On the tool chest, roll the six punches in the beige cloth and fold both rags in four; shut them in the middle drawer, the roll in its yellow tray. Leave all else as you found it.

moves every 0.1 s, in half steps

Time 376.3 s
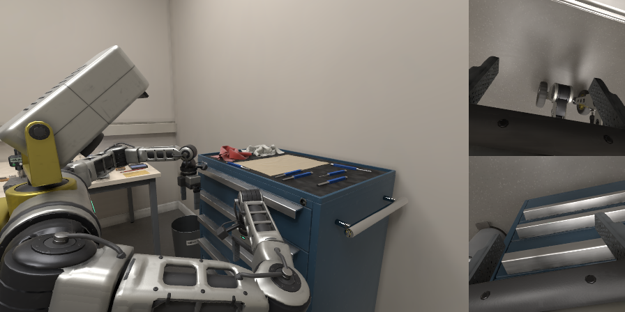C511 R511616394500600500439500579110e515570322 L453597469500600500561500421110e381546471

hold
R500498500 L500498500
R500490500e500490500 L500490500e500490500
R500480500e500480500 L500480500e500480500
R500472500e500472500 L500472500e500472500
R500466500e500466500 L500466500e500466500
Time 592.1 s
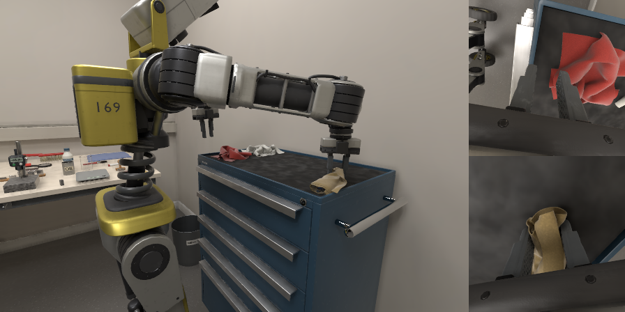C511 R585555429500600500598500478030e551497365 L469530504507600506582491556025e396483521

R500500500500500500496
R500500500500500500496
R500500500500500500496
R500500500500500500496
R500500500500500500496
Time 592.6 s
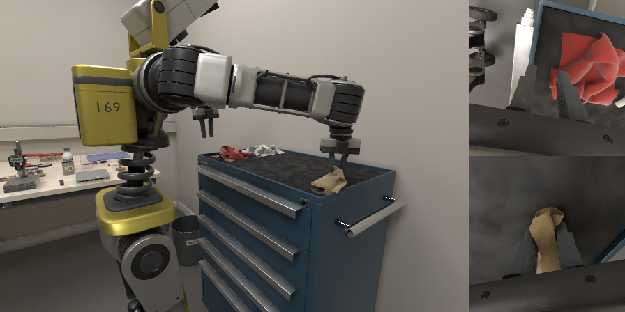C511 R585555429500600500598500478020e551497365 L469530504507600506582491556025e396483521

R500500500500500500496
R500502500500500500496
R500502500500500500496
R500500500500500500496
hold
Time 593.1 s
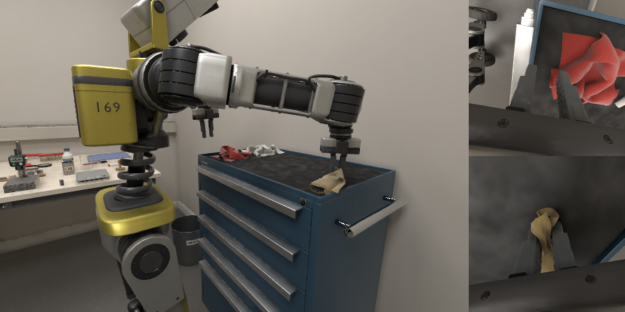C511 R585555429500600500598500478014e551497365 L469530504507600506582491556025e396483521

R500502500500500500496
hold
R500502500500500500497
hold
hold
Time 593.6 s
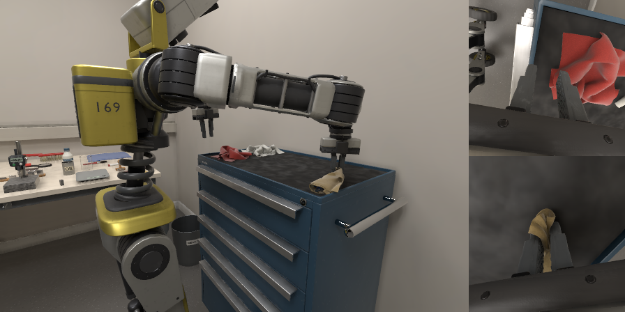C511 R585555429500600500598500478010e551497365 L469530504507600506582491556025e396483521

hold
hold
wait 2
R497500509500496500500
R493498519500494500500
R492496526500492500500
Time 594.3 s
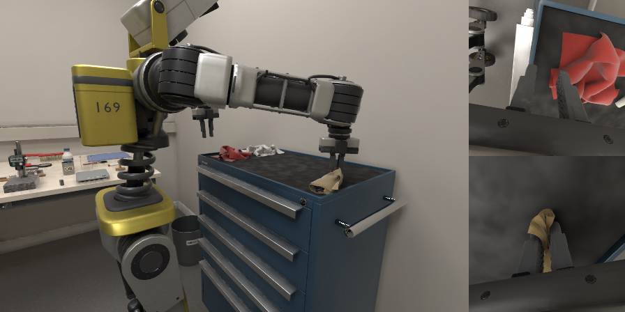C511 R584555431500600500598500480009e551497367 L469530504507600506582491556025e396483521

R492496526500492500500
R492496523500492500500
R491496524501492499500
R485496530501488499500
R477498536500482500500
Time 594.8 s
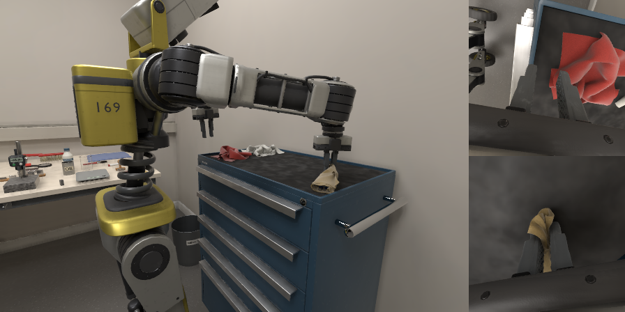C511 R581554437500600500599500489009e550496372 L469530504507600506582491556025e396483521

R472500537500480500500
R471500536500480500497
R471500536500480500500
R471500536500480500500
R469500532500482500500
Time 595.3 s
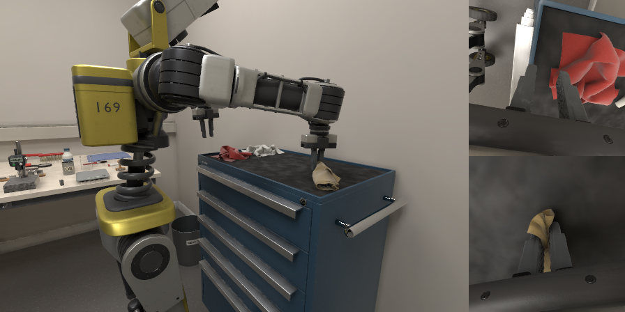C511 R573554447500600500600500508009e548496380 L469530504507600506582491556025e396483521

R466500523500484500500
R464500520500484500500
R465500519500484500500
R464500520500484500500
R464500520501484501500
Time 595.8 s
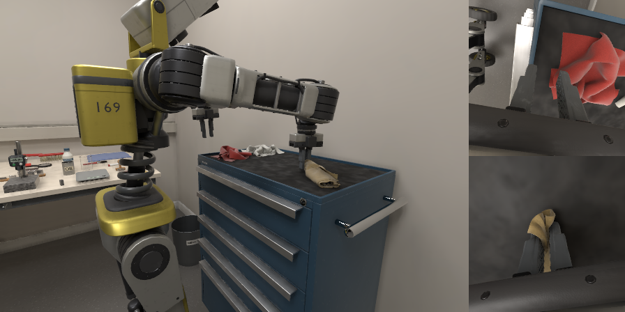C511 R564553453500600500597500522009e547496383 L469530504507600506582491556025e396483521

R464500520501484501500
R465500519500484500500
R465500519500484500500
R466500520500484500500
R465500519500486500500
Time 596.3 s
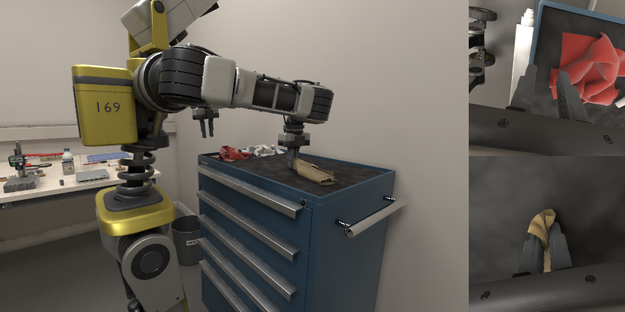C511 R555554458500600500593500537008e545497387 L469530504507600506582491556025e396483521

R463500515500486500500
R463500512500488500500
R463500512500488500500
R463500515500488500500
R463500515500488500500
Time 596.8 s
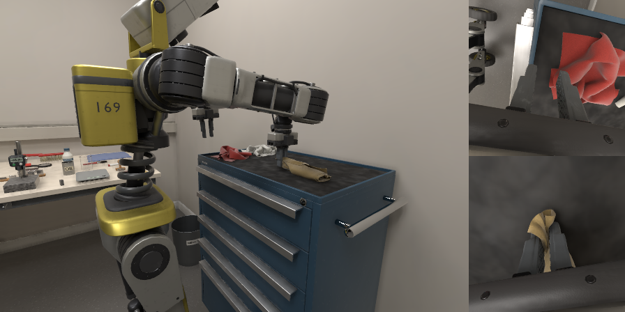C511 R545554462501600500588499547008e544497390 L469530504507600506582491556025e396483521

R465500513499488501500
R463500512500488503500
R462500513501486501500
R466500512500488500500
R479500507
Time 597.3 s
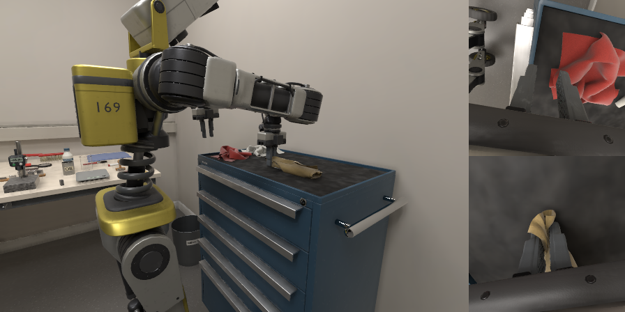C511 R535554465500600500582500557008e542497394 L469530504507600506582491556025e396483521

R493500504500498500500
hold
hold
hold
hold
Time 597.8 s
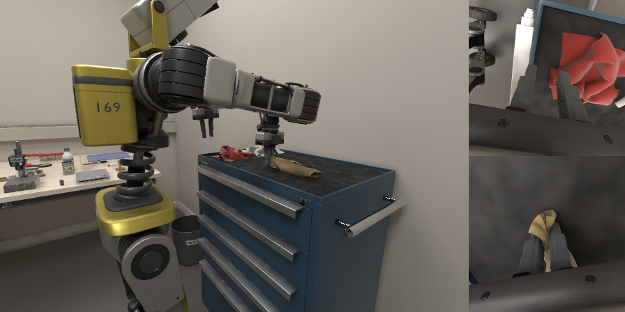C511 R534554466500600500582500558008e541497394 L469530504507600506582491556025e396483521

hold
hold
hold
hold
hold
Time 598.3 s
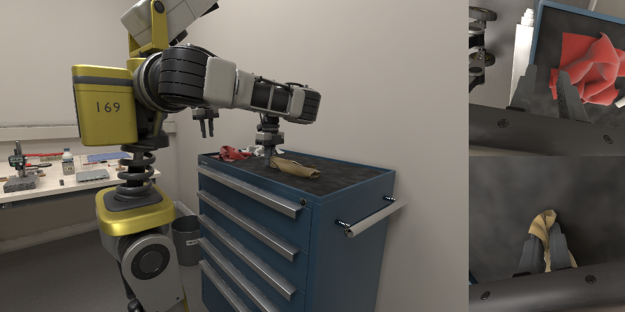C511 R534554466500600500582500558008e541497394 L469530504507600506582491556025e396483521

hold
hold
hold
hold
hold
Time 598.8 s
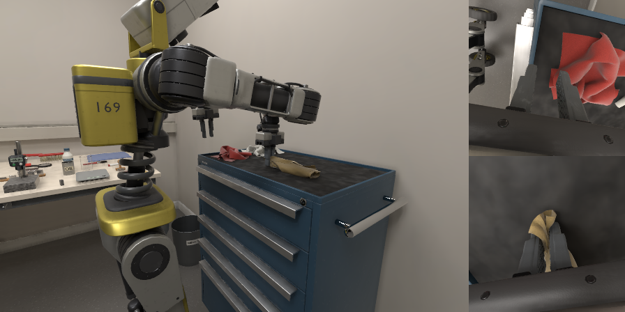C511 R534554466500600500582500558008e541497394 L469530504507600506582491556025e396483521

hold
hold
hold
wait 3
R506486500503500503500
R513474501509502506500
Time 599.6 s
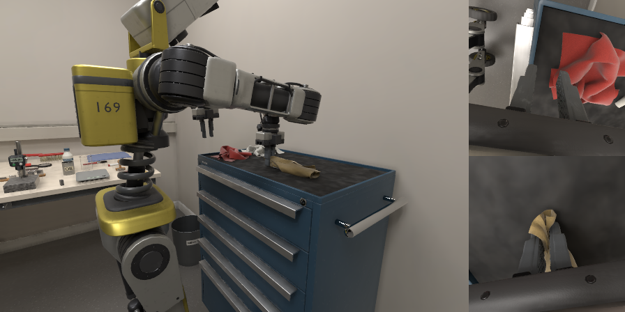C511 R535553466499600501582500557008e542497394 L469530504507600506582491556025e396483521

R518468501510502507500
R517468503510502507500
R517466503509502506500
R517468503509504506500
R523468502509508506500
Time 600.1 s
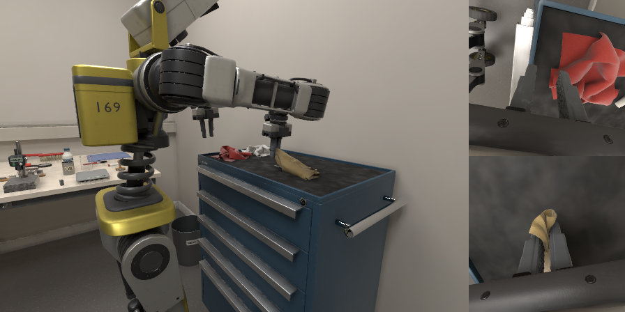C511 R539544466494599510584500555008e545495389 L469530504507600506582491556025e396483521

R526468502511512505500
R527466504511514505500
R527466504509516506500
R527468504509516506500
R526470502510514504500
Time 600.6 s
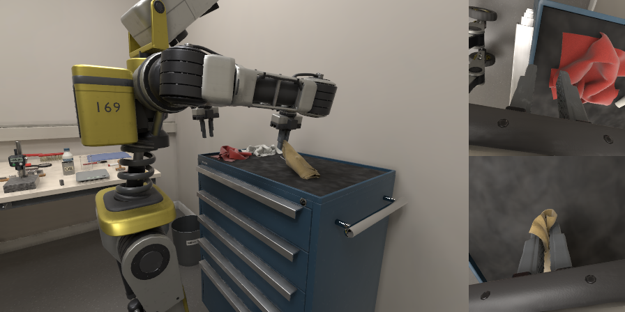C511 R547536467490598520590500543008e547492385 L469530504507600506582491556025e396483521

R524472498509512503500
R520476497509512503500
R518480495506512503500
R517480494506510503500
R520478494507510501500
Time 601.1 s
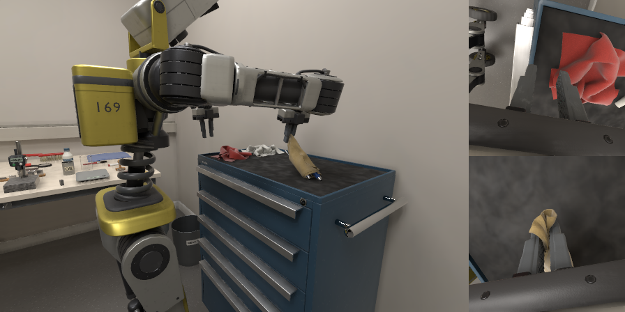C511 R552529466490595528594500533008e548491381 L469530504507600506582491556025e396483521

R520480494509510503500
R518480495507510504500
R517480494506510503500
R514480491507508501500
R511482488507508501500
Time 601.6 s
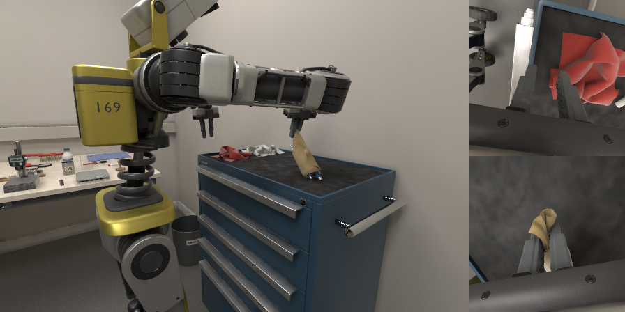C511 R557524465491593536597500524008e550490376 L469530504507600506582491556025e396483521

R511484488507506501500
R510484490507506501500
R510484490507506501500
R511484488504506501500
R510484487504506501500
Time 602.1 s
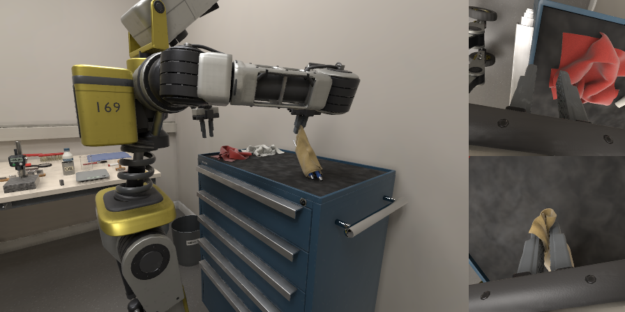C511 R560520462492591542598500519008e551490371 L469530504507600506582491556025e396483521

R508484489507506501500
R507490493
hold
R500498500
hold
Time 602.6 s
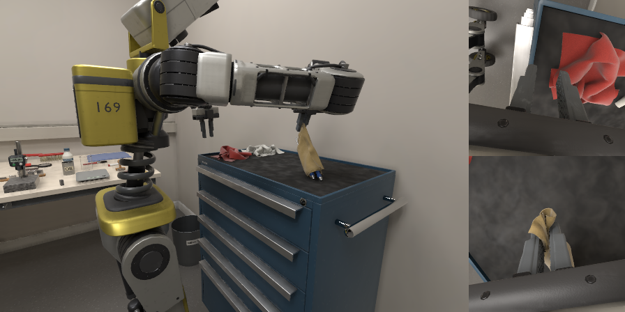C511 R561518460492589545599500516008e551490368 L469530504507600506582491556025e396483521

hold
hold
R499488504503500500500
R499478510506500500500
R497472511507500501500
R497474511507500501500
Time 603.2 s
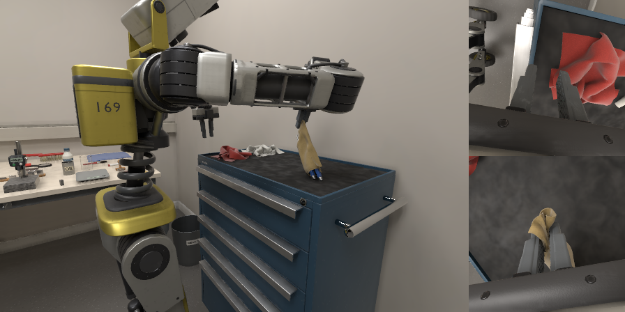C511 R561515462492588548599500516008e551489368 L469530504507600506582491556025e396483521

R497478514
R497484517504500501500
R496486518
R497486517503502500500
R497484517503502500500
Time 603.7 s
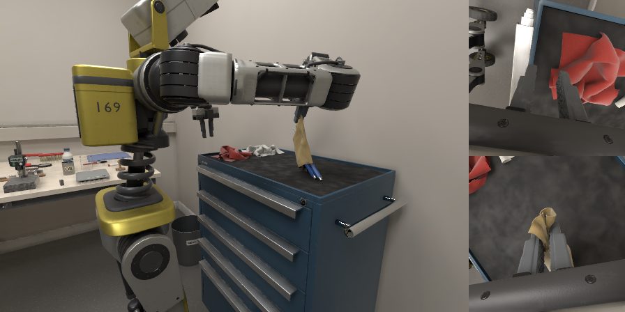C511 R560510466491585551599500516008e551488372 L469530504507600506582491556025e396483521

R497486517504500501500
hold
hold
hold
hold
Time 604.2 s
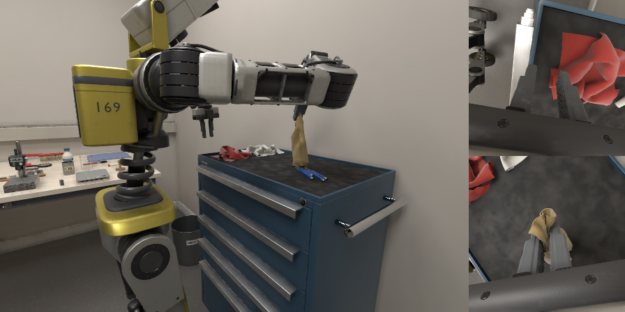C511 R560508469491584553599500516008e550487373 L469530504507600506582491556025e396483521

hold
hold
hold
hold
hold
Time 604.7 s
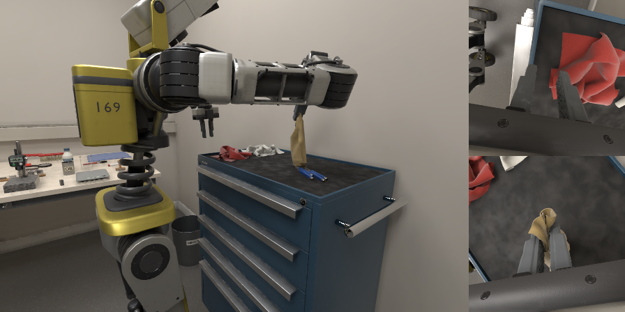C511 R560509469491584553599500516008e550487373 L469530504507600506582491556025e396483521

hold
hold
hold
hold
hold
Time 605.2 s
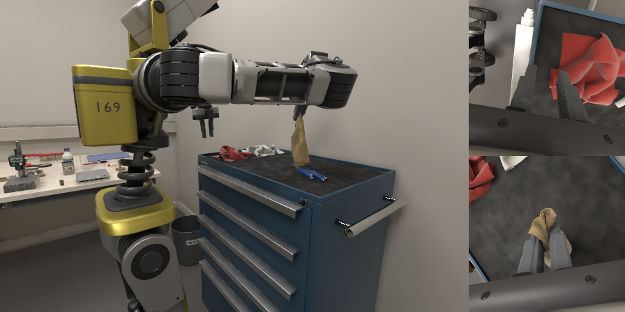C511 R560509468491584553599500516008e550487373 L469530504507600506582491556025e396483521

hold
hold
hold
hold
hold
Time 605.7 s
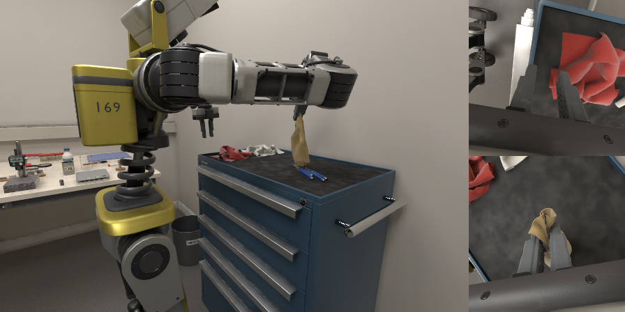C511 R560509468491584553599500516008e550487373 L469530504507600506582491556025e396483521

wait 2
R500496500
R500482500
R500466500
R500458500
R496462501500502500500
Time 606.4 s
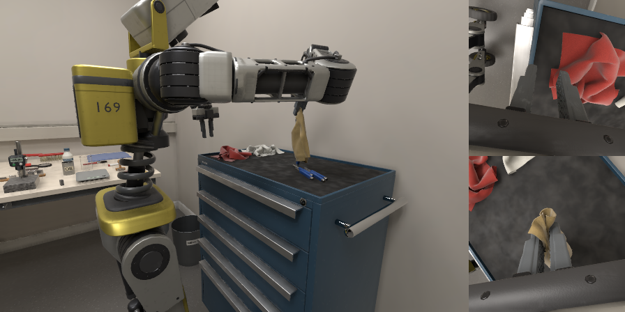C511 R560503469491584553599500516008e550484375 L469530504507600506582491556025e396483521

R484476502499514501500
R473492505494528503500e499484496
R468498505494534503500e499482501
R466500503494534503500e499486501
R466500503494534506500e497488506
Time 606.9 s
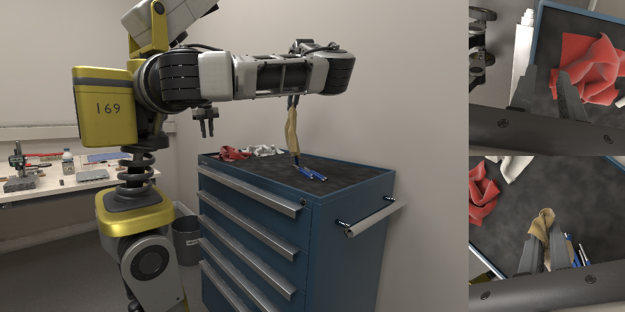C511 R553500470501586551600502493008e550480375 L469530504507600506582491556025e396483521

R466500503494534506500e495482514
R468498505494534506500
R465496505494532506500
R466498503493532504500
R466500503494534503500
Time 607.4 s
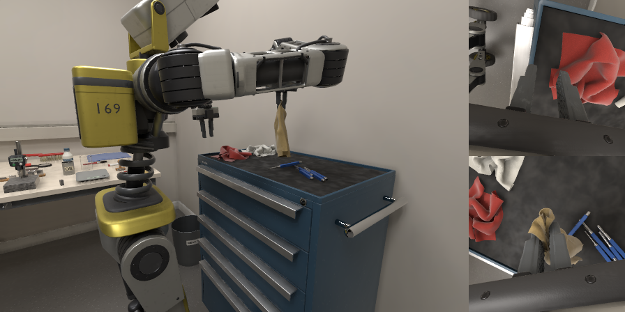C511 R544499471512589544593506463008e548475380 L469530504507600506582491556025e396483521

R465500502496534504500
R465498502494534506500
R465498502493534504500
R465498505493534504500
R463500503494534506500
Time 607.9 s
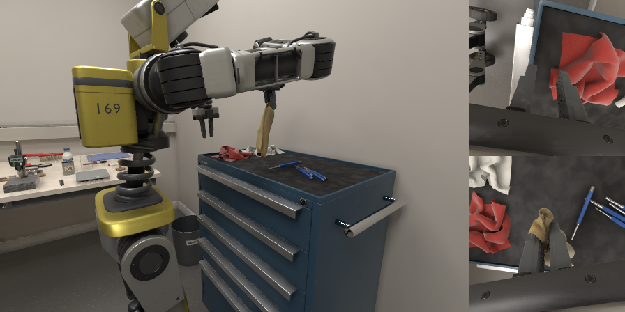C511 R534499472521592534576506435008e544471387 L469530504507600506582491556025e396483521

R465500502494534506500
R465498502494534503500
R465498502494534503500
R462498502494534506500
R465498502494532506500e474480530
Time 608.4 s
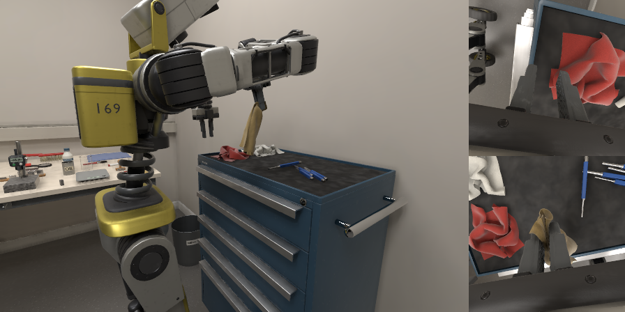C511 R525499472526594522551505414008e538467397 L469530504507600506582491556025e396483521

R465500502494532503500e471470527
R463500501494534503500e468464525
R462498502494534506500e465462522
R462498502494534506500e464466523
R462498502494534506500e462472525
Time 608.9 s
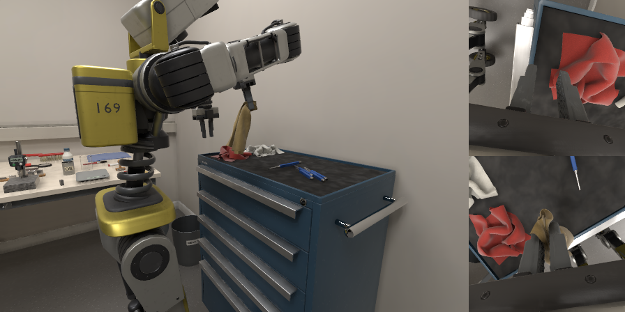C511 R515499473527596508522502403008e529458403 L469530504507600506582491556025e396483521

R468500502496532504500e468482522
R489508503497520503500
R510518501
R521522501
R524522501
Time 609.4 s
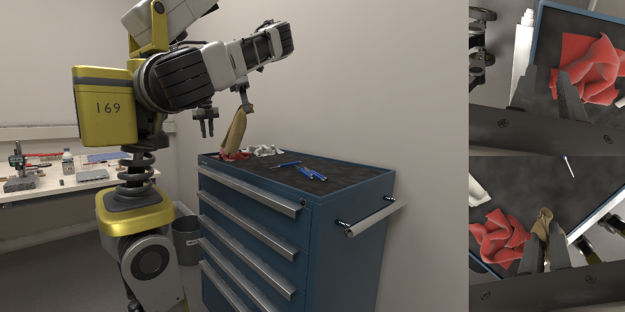C511 R513502473525597502507500400008e526457406 L469530504507600506582491556025e396483521

R524522501
R526522502
R530520504
R537518502
R540516502
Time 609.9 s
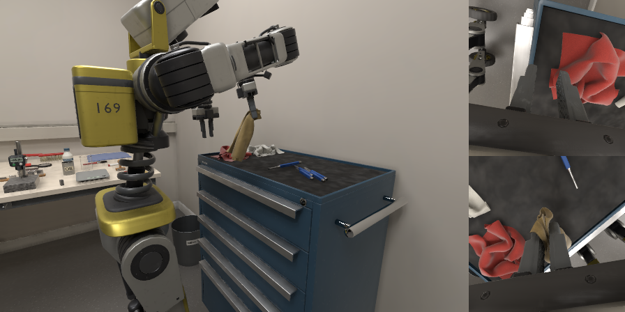C511 R521508474525597502507500400008e529461405 L469530504507600506582491556025e396483521

R540516502
R540518502
R541518504
R541516504
R538516504
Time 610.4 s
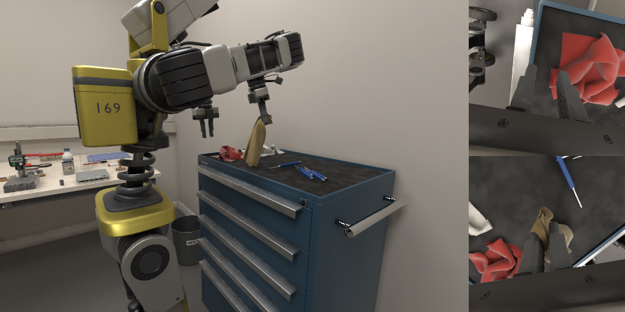C511 R532513475525597502508500400008e532464403 L469530504507600506582491556025e396483521

R538522504
R537528502
R537530502
R537530502
R538532504501500501500
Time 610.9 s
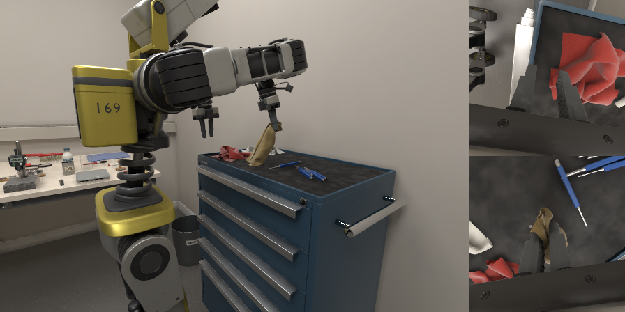C511 R542520475525597502507500400008e534469403 L469530504507600506582491556025e396483521

R537532502
R537532502
R535532504499500501500
R528532502
R520534502
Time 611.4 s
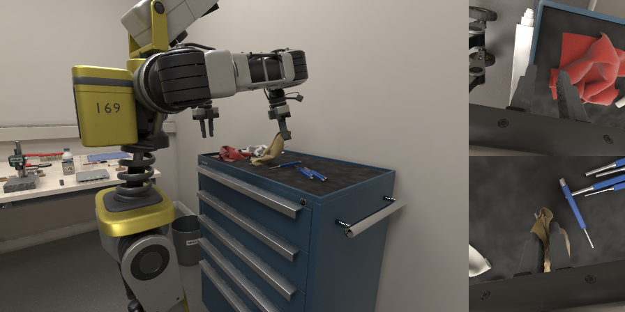C511 R552529476524597502508500400008e535475403 L469530504507600506582491556025e396483521

R518534501501500501500
R518534501501500504500
R520532502
R517534503
R518534501499502501500
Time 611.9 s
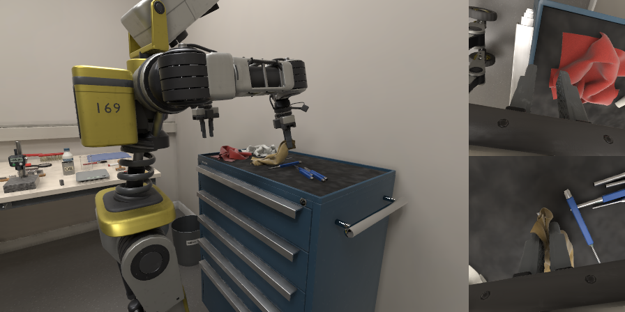C511 R557538477522598502508500400008e535480404 L469530504507600506582491556025e396483521

R518532501
R511518503501500501500
R503506500
hold
hold
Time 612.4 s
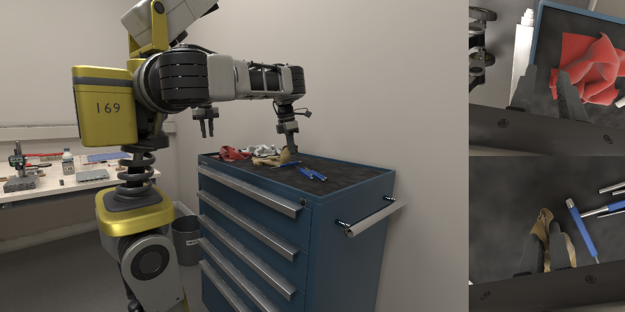C511 R559543477521598502508500400008e535483405 L469530504507600506582491556025e396483521

hold
R503508500
R506516500
R507520501
R506520503
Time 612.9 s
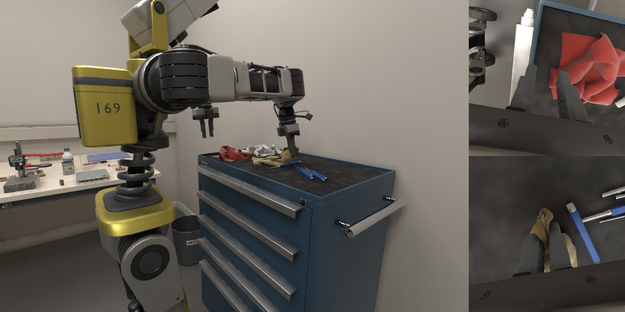C511 R561546477521598502507500400008e535485405 L469530504507600506582491556025e396483521

R504520501
R506518500
R506510500
hold
hold
hold
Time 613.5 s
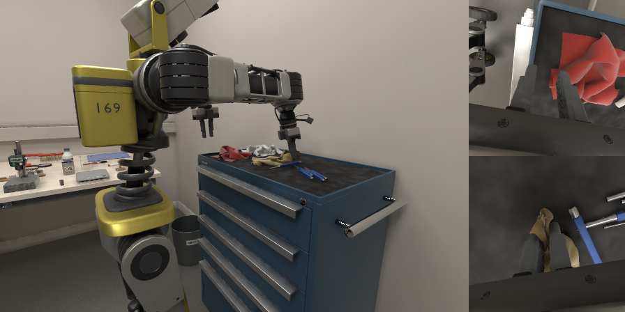C511 R561549477521598502508500400008e534487406 L469530504507600506582491556025e396483521

L507502493499514501505
L514502486500528503500
L517502483500532503500
L517502483500532503500
L517504483500532503500e527492504
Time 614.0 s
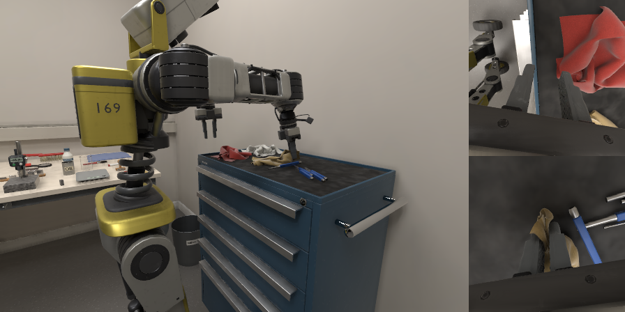C511 R561549477521598502508500400008e534487406 L473531500506600504594493534030e401483522

L515504484499534504500e524490504
L515502484499534504500
L515502481500532503500
L515502481499532501500
L515502484499532501500
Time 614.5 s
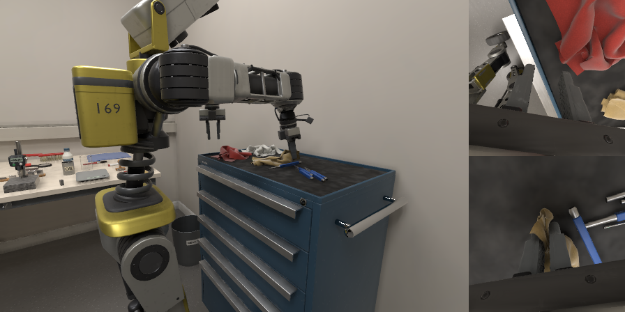C511 R561549477521598502508500400008e534487406 L477532496504600501600496503030e408481523

L515504484500532503500
L515504484500532503500
L517502483500534503500
L515502484500534503500
L515504484500532503500
